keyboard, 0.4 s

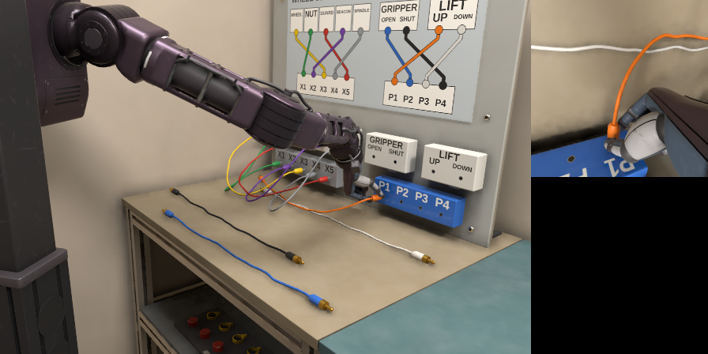R 268 348 1052, 87 47 13, -48 76 43, 2, tips 14 29 104, 13 50 105, 5 38 53, -9 36 47, -18 35 43. Base. Camera 408, 0 28 96, 100 -1 0

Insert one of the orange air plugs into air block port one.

> d4 r1 w3 x2 thumb 1 1 0 index 1 -1 -1
